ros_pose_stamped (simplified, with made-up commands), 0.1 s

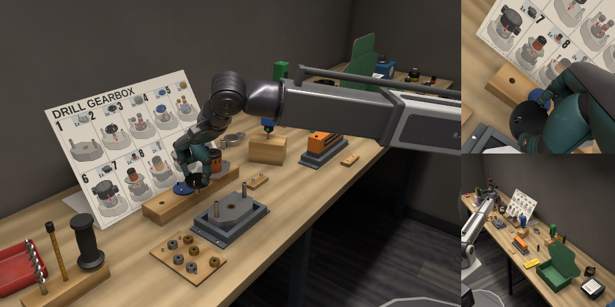R 756 222 120, -11 5 -99, 93 -36 -12, 22, tips 15 17 122, 14 76 123, 7 33 70, -8 29 64, -18 31 57. Base. Camera 444 892 575, 28 -83 -48, -95 -31 -1
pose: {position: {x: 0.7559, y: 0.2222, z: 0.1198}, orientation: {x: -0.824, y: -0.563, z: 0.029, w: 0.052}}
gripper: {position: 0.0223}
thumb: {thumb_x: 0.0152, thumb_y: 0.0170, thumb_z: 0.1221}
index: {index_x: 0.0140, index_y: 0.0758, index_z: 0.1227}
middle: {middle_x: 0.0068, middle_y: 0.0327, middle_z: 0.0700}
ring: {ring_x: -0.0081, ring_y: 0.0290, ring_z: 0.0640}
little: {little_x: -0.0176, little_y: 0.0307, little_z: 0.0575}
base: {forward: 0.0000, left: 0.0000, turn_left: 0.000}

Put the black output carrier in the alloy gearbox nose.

pose: {position: {x: 0.7195, y: 0.2169, z: 0.1176}, orientation: {x: -0.822, y: -0.566, z: 0.033, w: 0.056}}
gripper: {position: 0.0074}
thumb: {thumb_x: 0.0183, thumb_y: 0.0502, thumb_z: 0.1107}
index: {index_x: 0.0186, index_y: 0.0445, index_z: 0.1154}
middle: {middle_x: 0.0067, middle_y: 0.0327, middle_z: 0.0705}
ring: {ring_x: -0.0087, ring_y: 0.0292, ring_z: 0.0629}
little: {little_x: -0.0166, little_y: 0.0309, little_z: 0.0585}
